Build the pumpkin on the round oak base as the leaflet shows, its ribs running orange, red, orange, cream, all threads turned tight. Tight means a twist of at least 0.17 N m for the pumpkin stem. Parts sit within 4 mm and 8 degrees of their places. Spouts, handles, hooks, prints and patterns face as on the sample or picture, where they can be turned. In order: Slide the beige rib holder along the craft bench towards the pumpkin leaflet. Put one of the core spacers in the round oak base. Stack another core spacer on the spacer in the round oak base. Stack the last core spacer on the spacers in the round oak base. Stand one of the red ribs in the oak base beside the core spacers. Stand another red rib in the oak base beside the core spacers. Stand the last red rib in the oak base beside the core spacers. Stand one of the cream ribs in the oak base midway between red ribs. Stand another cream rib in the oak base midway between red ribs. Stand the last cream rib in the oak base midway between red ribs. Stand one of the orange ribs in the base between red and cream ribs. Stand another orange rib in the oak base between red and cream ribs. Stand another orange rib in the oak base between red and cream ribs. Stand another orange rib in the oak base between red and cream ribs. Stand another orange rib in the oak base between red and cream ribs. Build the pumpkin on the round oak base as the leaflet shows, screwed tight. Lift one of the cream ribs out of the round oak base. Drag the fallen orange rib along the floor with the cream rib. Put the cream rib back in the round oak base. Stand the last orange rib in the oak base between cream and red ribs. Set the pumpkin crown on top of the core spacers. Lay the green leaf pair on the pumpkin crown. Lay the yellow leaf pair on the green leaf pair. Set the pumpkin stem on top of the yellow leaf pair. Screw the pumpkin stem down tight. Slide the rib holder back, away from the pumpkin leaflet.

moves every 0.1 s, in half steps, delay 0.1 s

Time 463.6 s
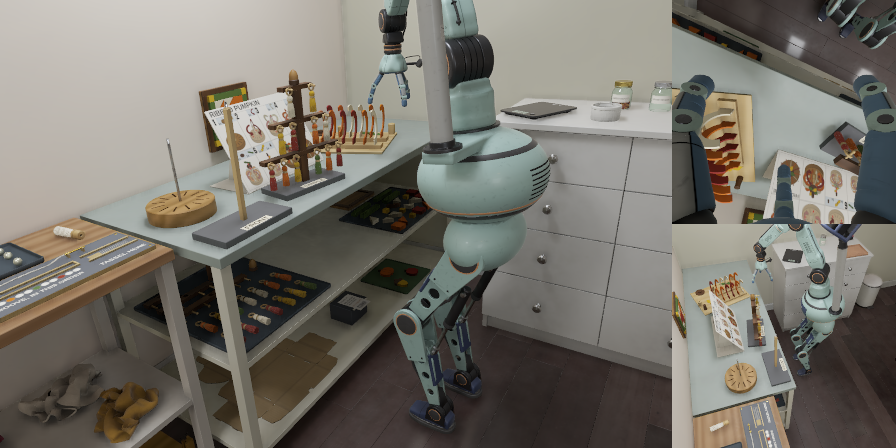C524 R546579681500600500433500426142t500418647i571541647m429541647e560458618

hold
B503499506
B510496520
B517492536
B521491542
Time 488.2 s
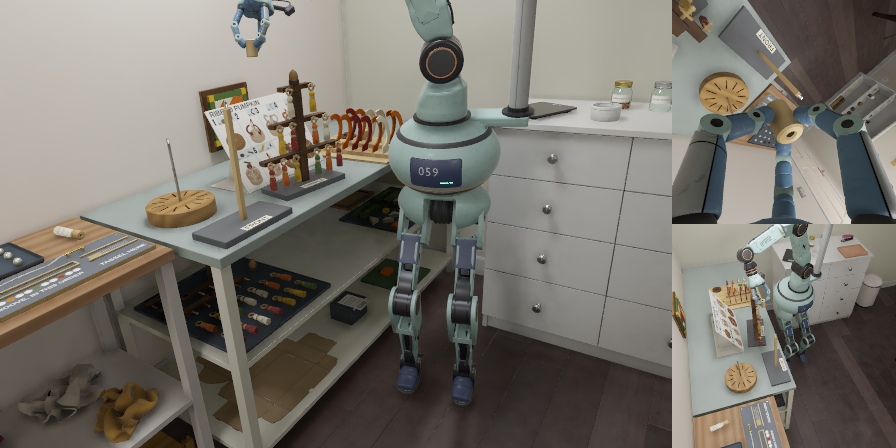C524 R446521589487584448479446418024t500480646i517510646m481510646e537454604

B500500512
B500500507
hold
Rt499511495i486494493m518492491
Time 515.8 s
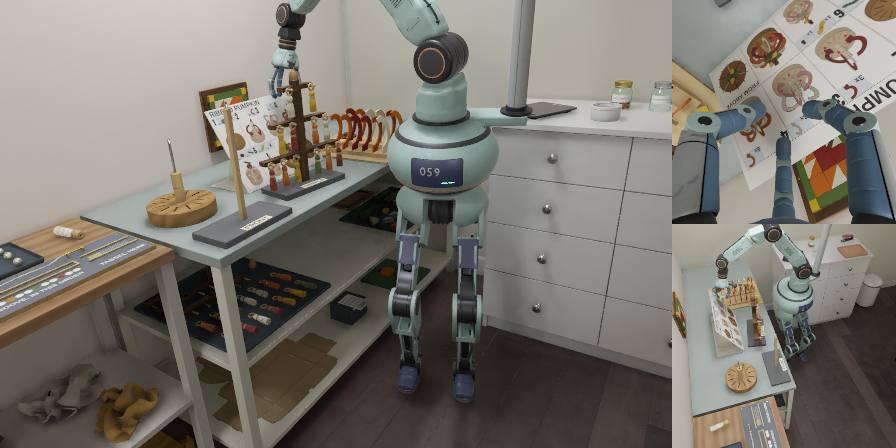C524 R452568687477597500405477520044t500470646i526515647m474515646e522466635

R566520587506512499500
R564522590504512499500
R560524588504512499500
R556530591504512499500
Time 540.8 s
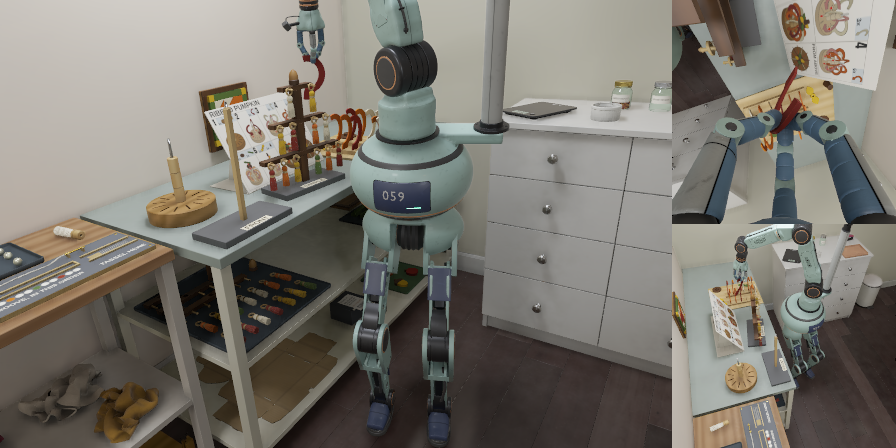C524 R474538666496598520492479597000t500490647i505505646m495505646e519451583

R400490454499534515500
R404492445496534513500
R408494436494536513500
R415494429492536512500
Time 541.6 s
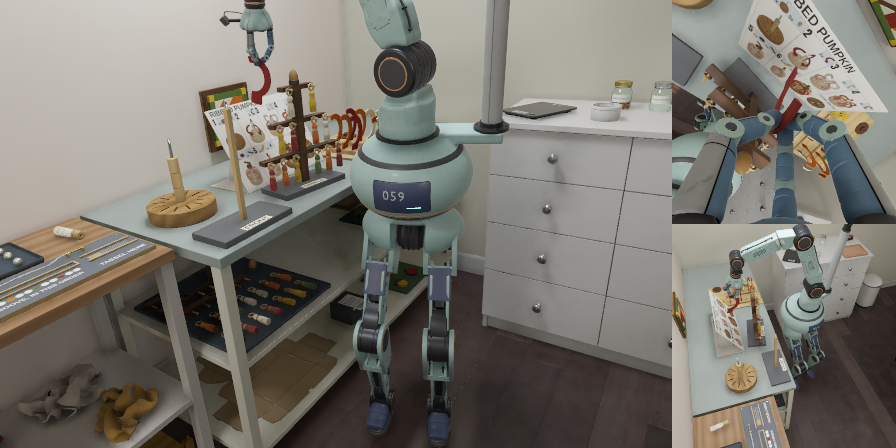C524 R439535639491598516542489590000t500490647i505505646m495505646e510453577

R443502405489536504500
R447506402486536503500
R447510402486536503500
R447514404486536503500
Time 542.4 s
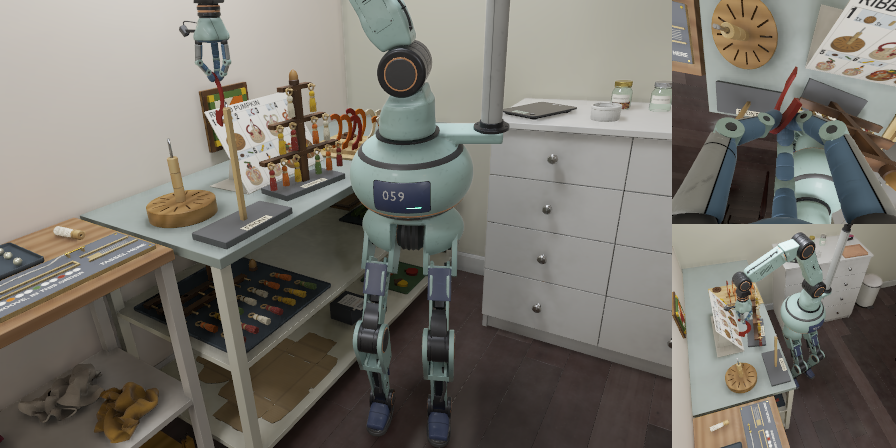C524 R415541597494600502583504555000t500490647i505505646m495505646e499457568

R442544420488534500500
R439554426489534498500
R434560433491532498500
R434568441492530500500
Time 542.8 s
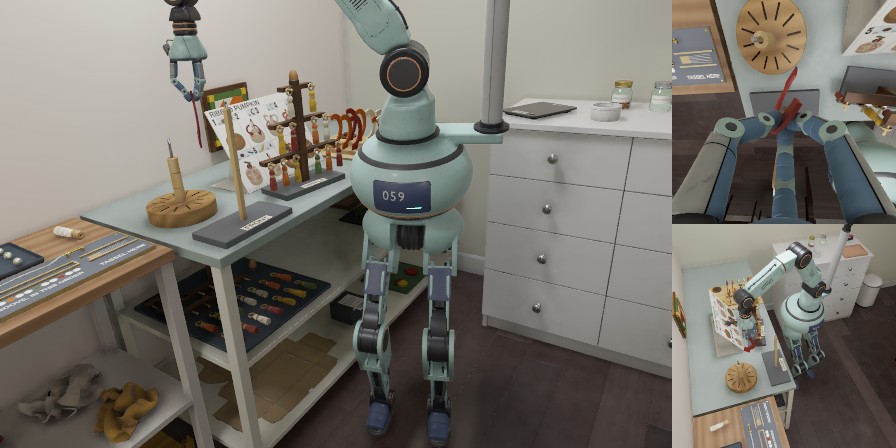C524 R402551580495600496595506532000t500490647i505505646m495505646e488463565

R434574452492528500500
R438578463494526499500
R443582470496522499500
R455580478496516501500
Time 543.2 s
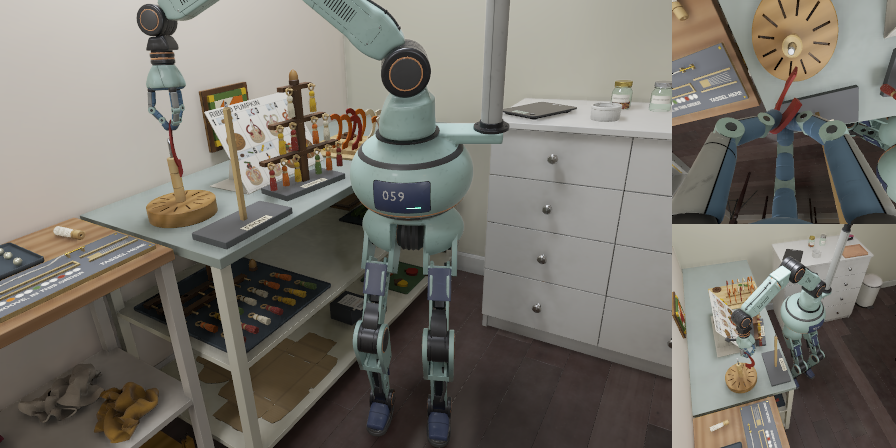C524 R387569569496600492599505510000t500490647i505505646m495505646e470479563

R467574488498512502500
R485556495498506502500
R496538499
R500520502
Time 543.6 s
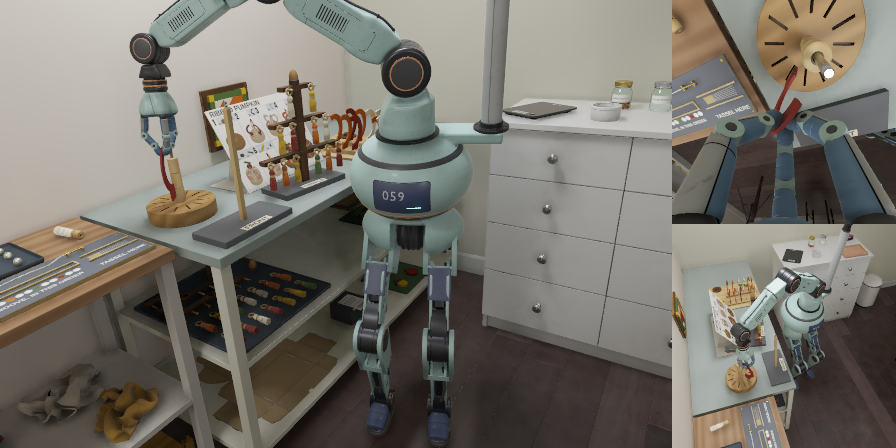C524 R382581567495599491600506504000t500490647i505505646m495505646e465486563

hold
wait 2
R500500500
R500504500
R500508500498500500500
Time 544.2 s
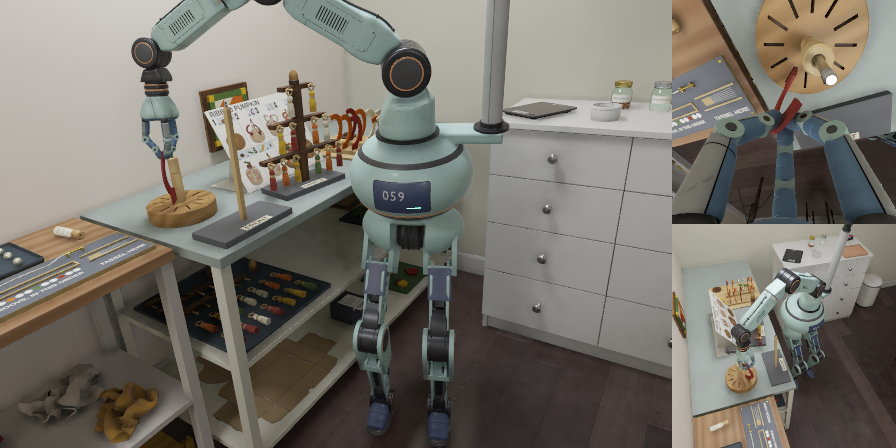C524 R382583567494599491600506505000t500490647i505505646m495505646e464487563

R500508502496500499500
R500510502
R500510502498500500500
R500510500496500501500
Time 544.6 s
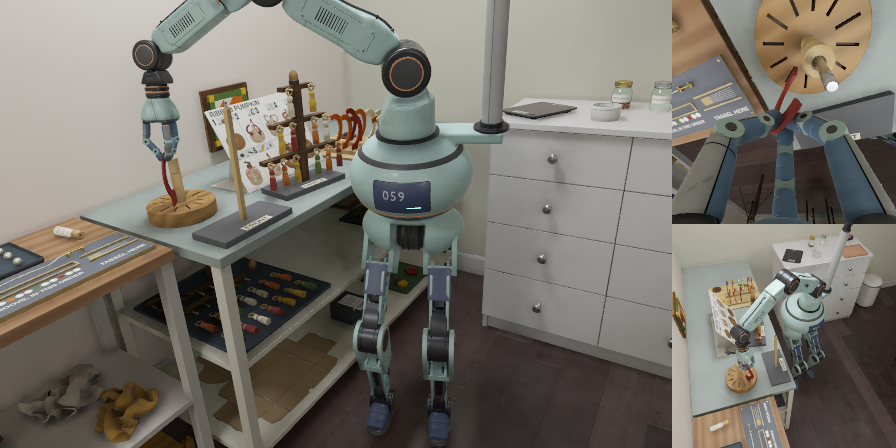C524 R382585567495599489600506505000t500490647i505505646m495505646e463488564

R500510500
R500510502
R500510502
R500510500
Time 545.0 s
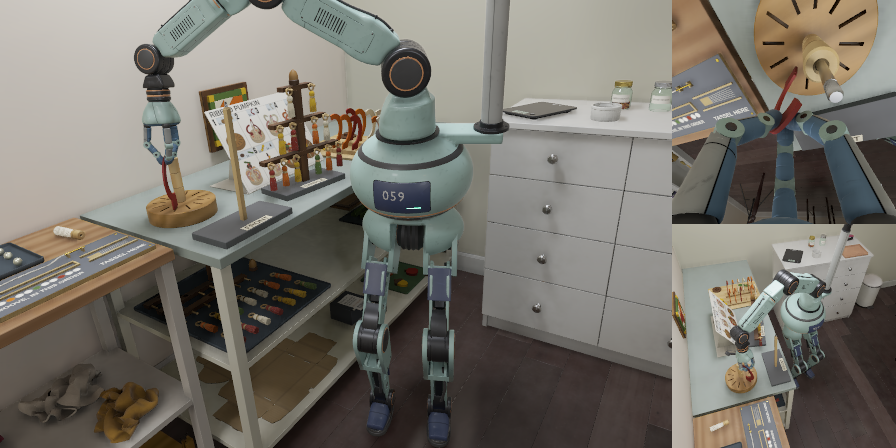C524 R382587567495599487600506504000t500490647i505505646m495505646e463488565

R500510500
R500500500
hold
hold
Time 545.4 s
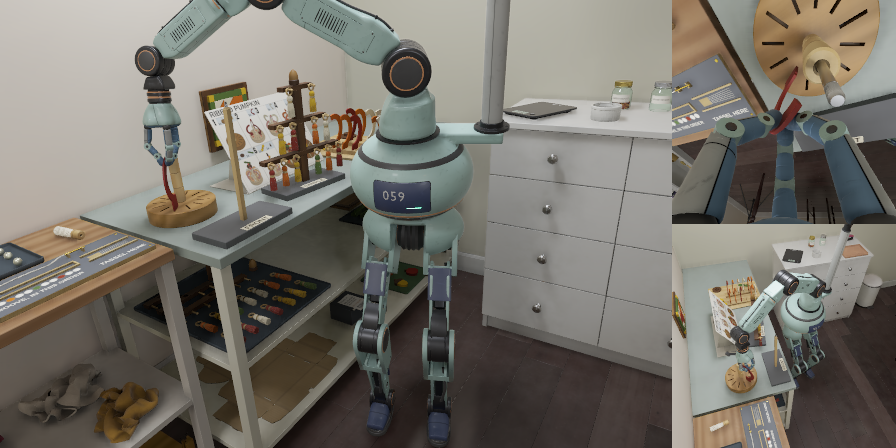C524 R382588567495599487600506504000t500489647i505505645m495505646e463489565

hold
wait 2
R500488500
R500478500
R500482502
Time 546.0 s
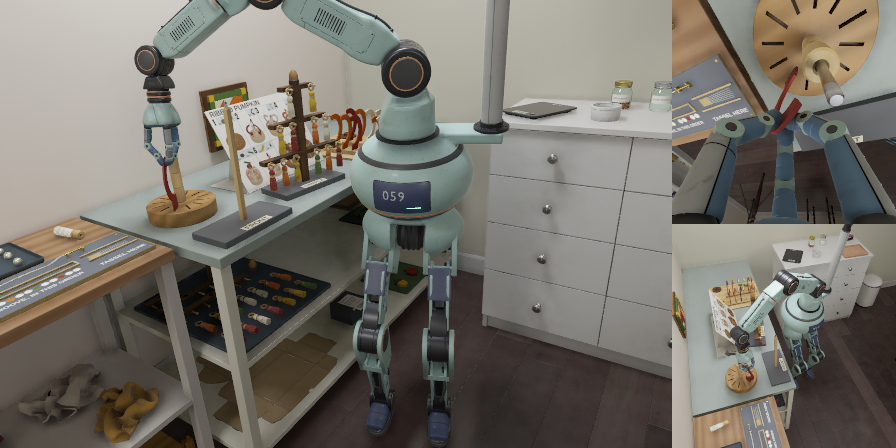C524 R382587567495599487600506504000t500489647i505505645m495505646e463488565

hold
R500500500
hold
hold
R500504500
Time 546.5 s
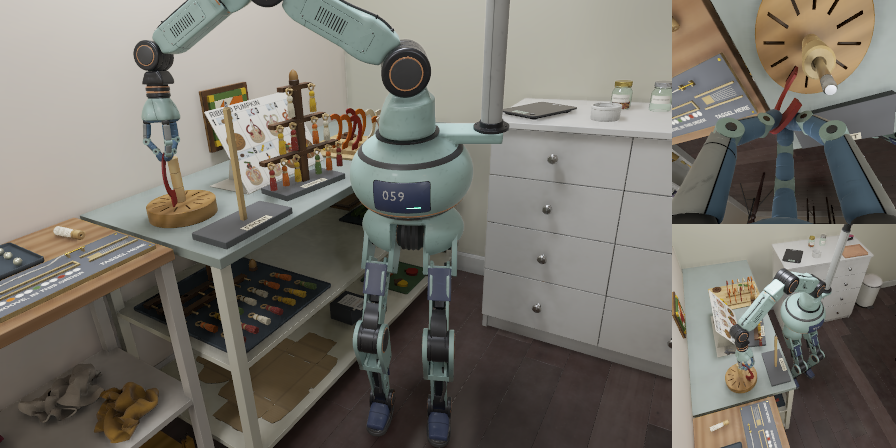C524 R382584568495599487600506504000t500489647i505505645m495505646e464487565

R500508498
R500508498
R500508498498500500500
R500510500
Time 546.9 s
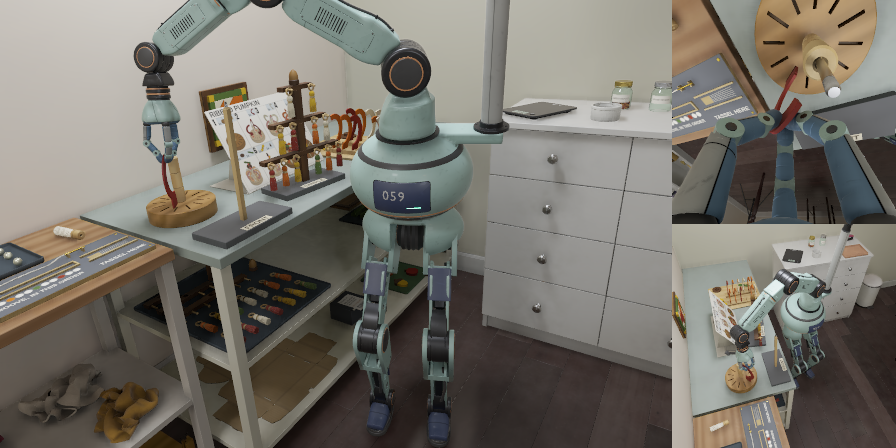C524 R382586567495599487600506504000t500489647i505505645m495505646e463488565

R500510500
R500510500
R500510500
R500510500
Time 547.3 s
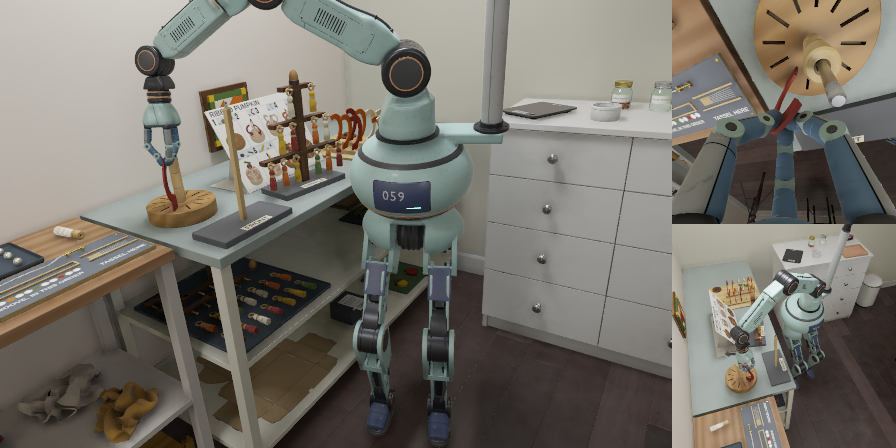C524 R382588567494599486600506504000t500489647i505505645m495505646e463489565

R500512500
R500512500
R500510500
R500510500
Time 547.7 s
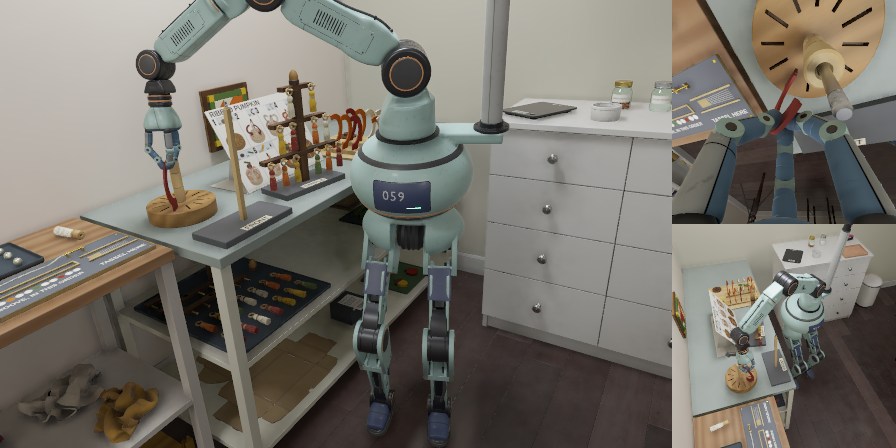C524 R382591567494599486600506504000t500489647i505505645m495505646e462490565

R500510500
R500510500
R500510500
R500500500
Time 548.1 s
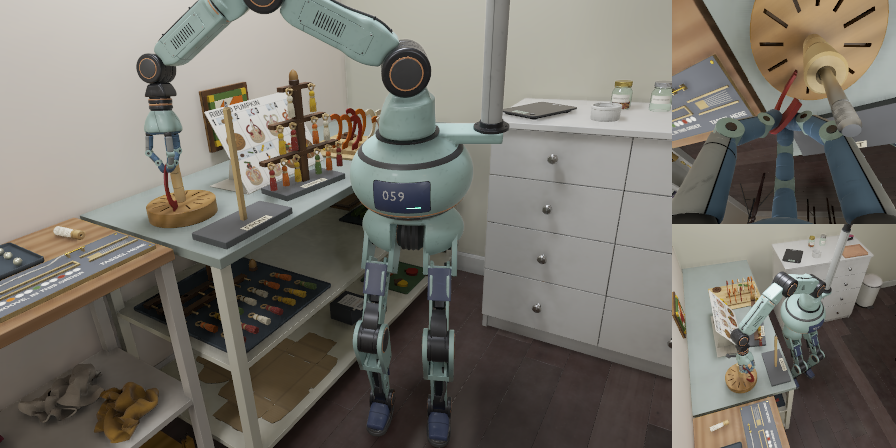C524 R382592567494599486600506504000t500489647i505505645m495505646e461491565

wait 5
Rt500516491i484489488m516489488
Rt500507497i493495496m507495496
Rt500499500i501500500m499500500
Rt500497500i502501500m498501500
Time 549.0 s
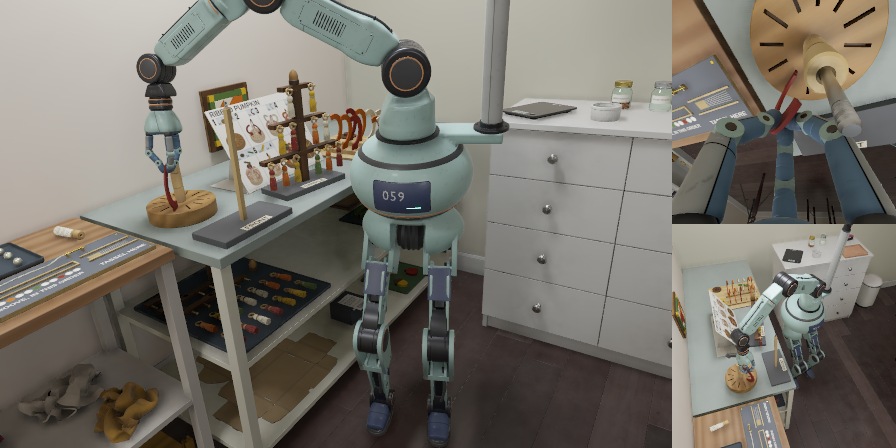C524 R382592567494599486600506504002t500489647i505505646m494505646e461491565

Rt500496500i504502500m496502500
Rt500497499
hold
Ri503501500m497501500
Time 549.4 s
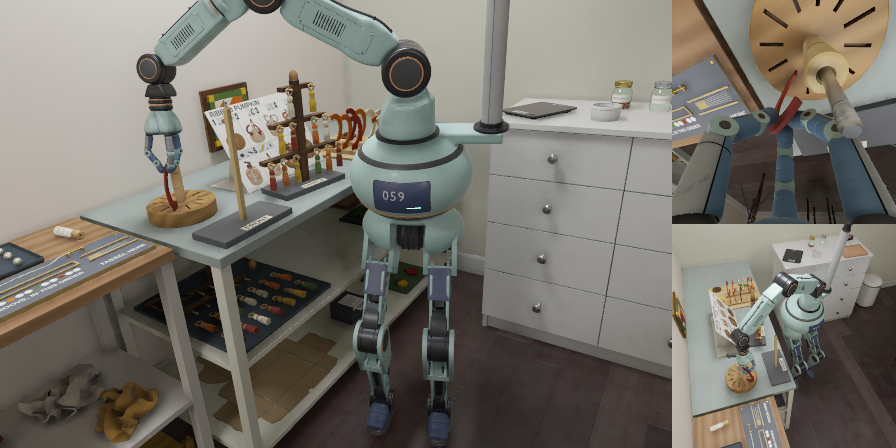C524 R382592567494599486600506504010t500484647i509507646m491507646e461491565

Ri503501500m497501500
Rt500501500
R500498500i502500501m498500501
R500486500i502500501
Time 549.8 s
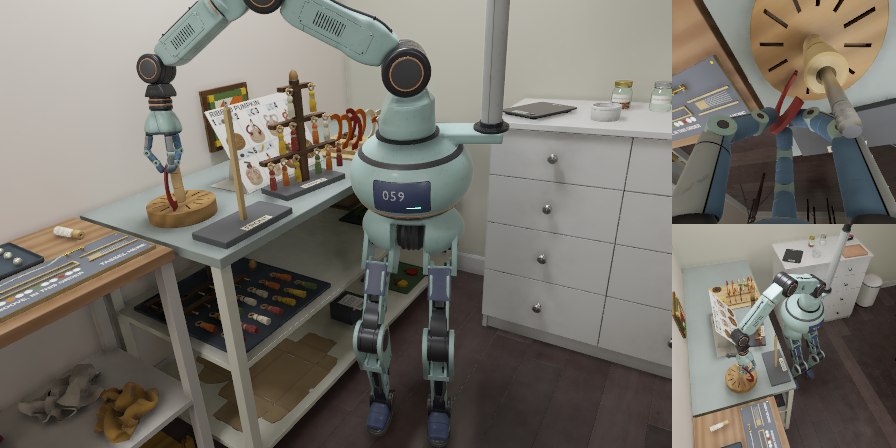C524 R382592567494599486600506504013t500484646i512508646m488508646e461491565

R500470502t500496500i505502500m496502500
R506452509t500492500i507504500m493504500
R515442515
R528436531502502500500
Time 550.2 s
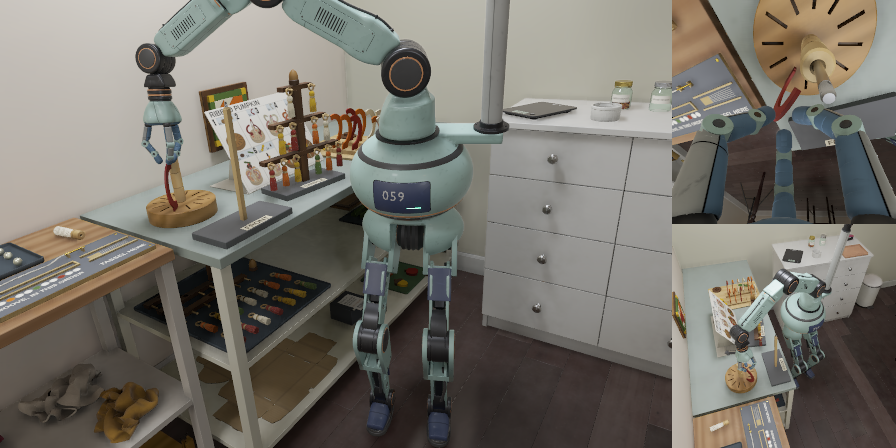C524 R383585568494599486600506504024t500479646i517510646m483510646e463488565

R544436551502504498500
R553446565502504498500
R557458575502506498500
R561468582502508498500
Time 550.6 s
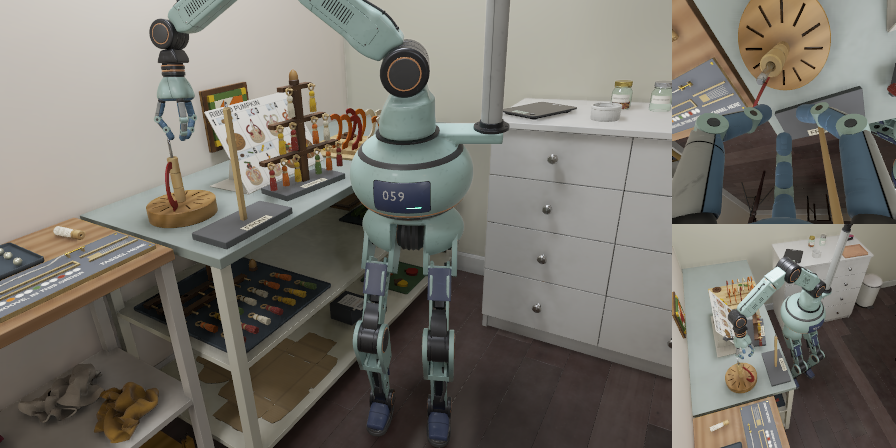C524 R393572580494599488600506502030t500477646i520512647m480512647e472477568

R561476586504508497500
R560482588504508497500
R558488591504508499500
R558492593504510499500
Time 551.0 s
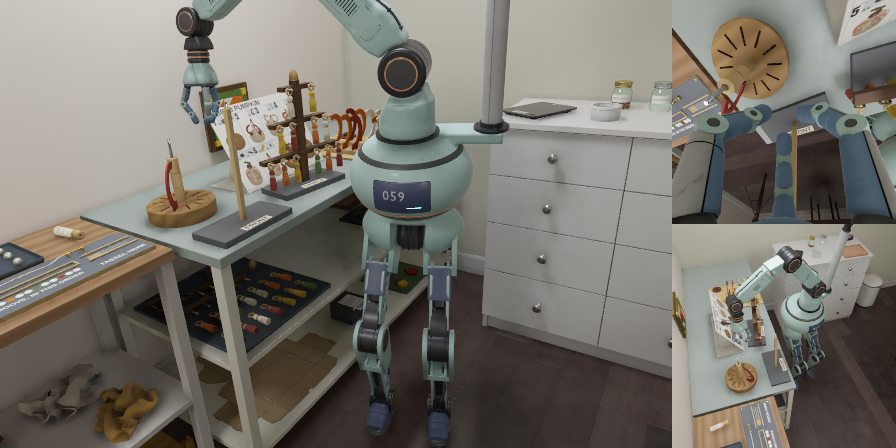C524 R406567599494599489600505495030t500477646i520512647m480512647e481469575

R558494591504510497500
R558496591504510497500
R558498591506510497500
R558500591506510497500
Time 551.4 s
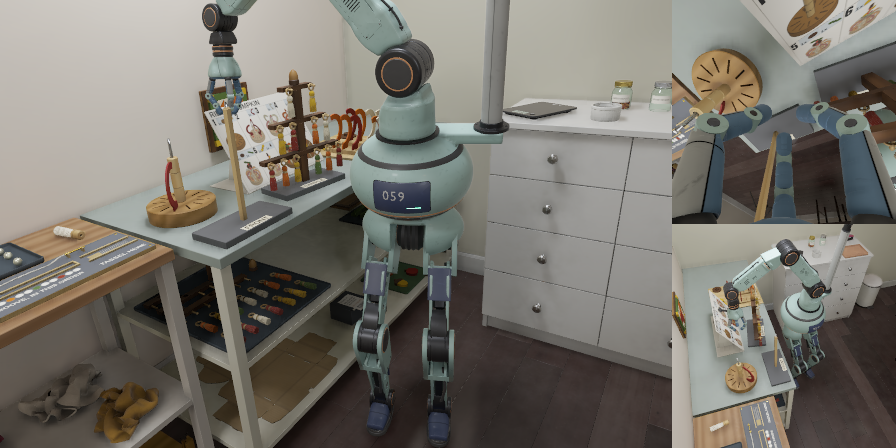C524 R419566619494600492599505488030t500477646i520512647m480512647e487466582

R558500591504510499500
R560502590504510499500
R560502592506510499500
R560502590506510499500
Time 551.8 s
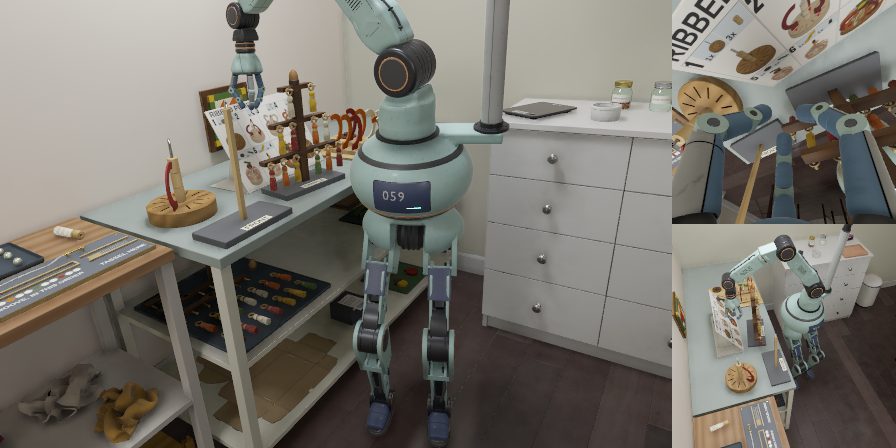C524 R432566639495600495598504480030t500477646i520512647m480512647e492464590

R560502590506510499500
R562500590506512499500
R564500590506512499500
R563500586506510499500
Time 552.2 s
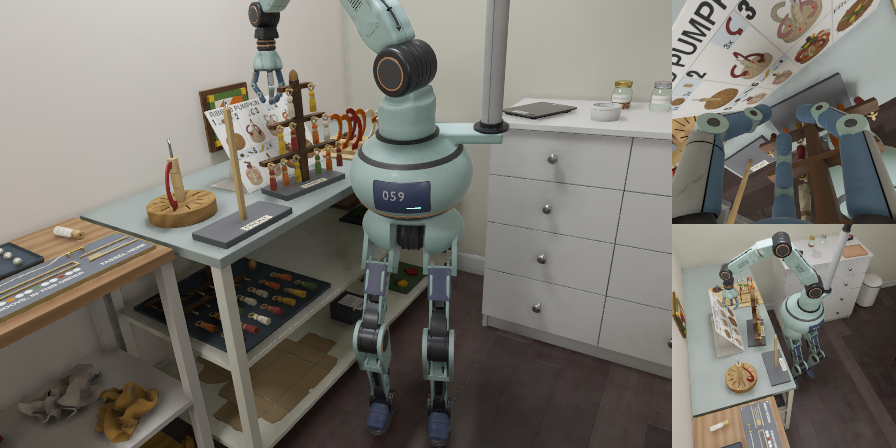C524 R447567661495600500596505471030t500477646i520512647m480512647e498465601

R565502585506510499500
R565500585504510499500
R565500585504510501500
R567500585506512501500
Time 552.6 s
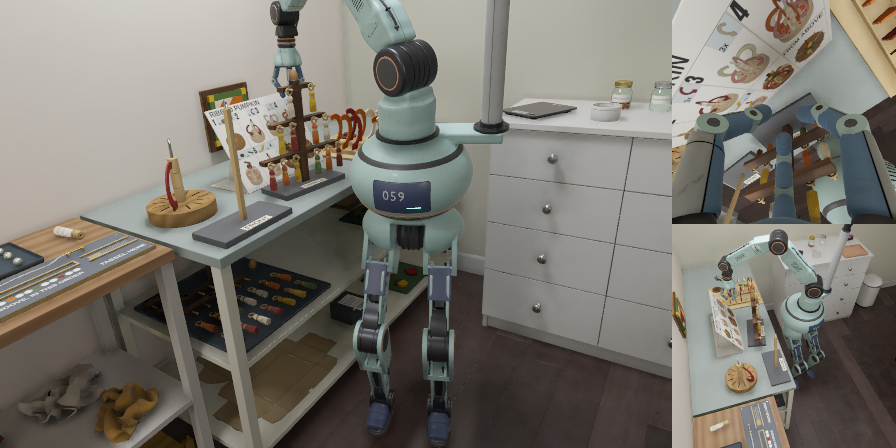C524 R461567680494600503593506464030t500477646i520512647m480512647e504467610

R569500583506512501500
R569500584506510501500
R569502584506510499500
R571504582506510499500
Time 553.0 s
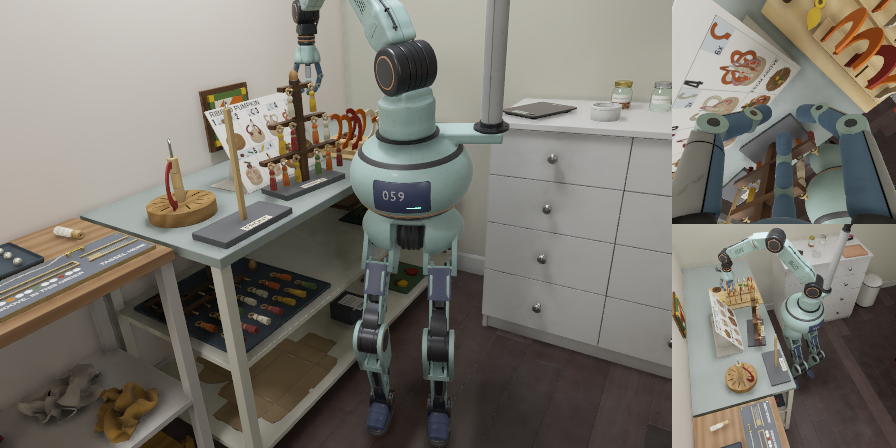C524 R477567698495600507590508457030t500477646i520512647m480512647e510471620

R568504581506510501500
R571506582506510501500
R571510582504510501500
R569516583504510501500
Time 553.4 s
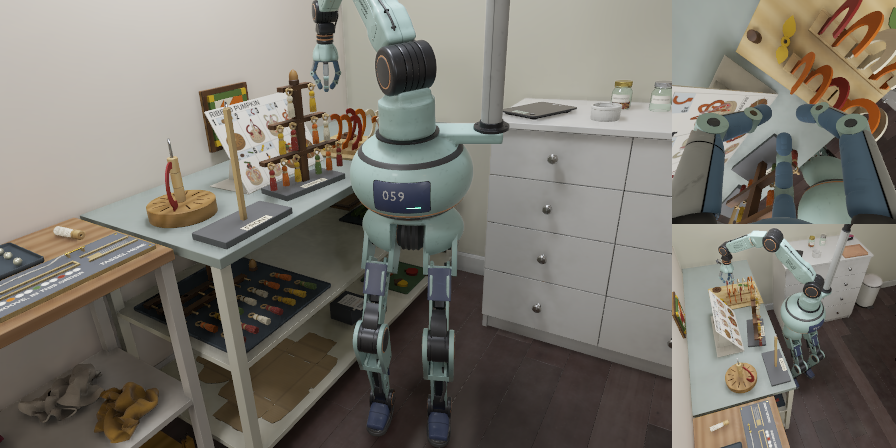C524 R490568714494599511587510452030t500477646i520512647m480512647e515475628

R566522581504508501500
R564530579506508501500
R559540574504508501500
R547550562
